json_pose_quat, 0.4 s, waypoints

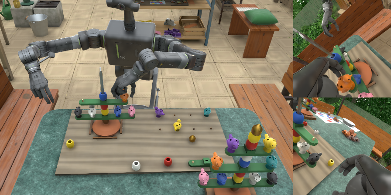R 595 -293 185, 6 24 -97, 85 50 17, 45, tips 15 17 124, 24 76 125, 6 77 125, -10 40 66, -22 39 60. L 560 67 223, 4 0 -100, -19 98 -1, 49, tips 15 -15 124, 24 -79 125, 6 -79 125, -10 -41 61, -22 -39 57. Base. Camera 1520 296 999, -77 -10 -63, -14 99 2
{"right": {"position": [0.595, -0.293, 0.185], "rotation": [0.033, -0.486, -0.865, -0.118], "gripper": 0.045, "thumb": [0.015, 0.017, 0.124], "index": [0.024, 0.076, 0.125], "middle": [0.006, 0.077, 0.125], "ring": [-0.010, 0.040, 0.066], "little": [-0.022, 0.039, 0.060]}, "left": {"position": [0.560, 0.067, 0.223], "rotation": [0.019, -0.097, 0.995, -0.001], "gripper": 0.049, "thumb": [0.015, -0.015, 0.124], "index": [0.024, -0.079, 0.125], "middle": [0.006, -0.079, 0.125], "ring": [-0.010, -0.041, 0.061], "little": [-0.022, -0.039, 0.057]}, "base": [0.000, 0.000, 0.000]}

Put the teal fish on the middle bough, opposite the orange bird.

{"right": {"rotation": [0.032, -0.486, -0.865, -0.118], "little": [-0.021, 0.040, 0.059]}, "left": {"position": [0.558, 0.077, 0.263], "rotation": [0.015, -0.098, 0.995, 0.000], "gripper": 0.050, "thumb": [0.015, -0.014, 0.124], "middle": [0.006, -0.080, 0.125], "ring": [-0.010, -0.039, 0.065], "little": [-0.022, -0.040, 0.058]}}
